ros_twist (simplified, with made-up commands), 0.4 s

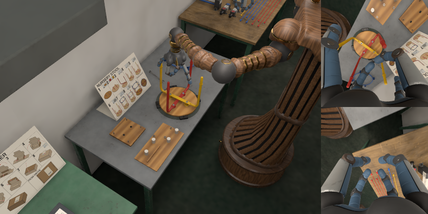R 539 -486 389, 0 0 -100, 43 -90 0, 40, tips 0 -30 179, 30 0 179, 0 30 179, -29 0 178. L 599 458 379, 0 0 -100, 13 99 0, 6, tips 0 12 163, 122 0 174, -1 -14 163, -121 0 174. Base. Camera -42 1617 1579, 35 -55 -75, -84 -54 1

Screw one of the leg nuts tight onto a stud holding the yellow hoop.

right_twist: {linear: {x: -0.001, y: -0.001, z: 0.000}, angular: {x: 0.00, y: 0.00, z: 0.00}}
right_gripper: {position: 0.040}
right_thumb: {thumb_x: 0.000, thumb_y: 0.000, thumb_z: 0.000}
right_index: {index_x: 0.000, index_y: 0.000, index_z: 0.000}
right_middle: {middle_x: 0.000, middle_y: 0.000, middle_z: 0.000}
right_ring: {ring_x: 0.000, ring_y: 0.000, ring_z: 0.000}
left_twist: {linear: {x: -0.083, y: -0.141, z: -0.151}, angular: {x: 0.00, y: 0.00, z: -0.61}}
left_gripper: {position: 0.000}
left_thumb: {thumb_x: 0.000, thumb_y: 0.000, thumb_z: 0.000}
left_index: {index_x: 0.000, index_y: 0.000, index_z: 0.000}
left_middle: {middle_x: 0.000, middle_y: 0.000, middle_z: 0.000}
left_ring: {ring_x: 0.000, ring_y: 0.000, ring_z: 0.000}
cmd_vel: {linear: {x: 0.000, y: 0.000}, angular: {z: 0.000}}
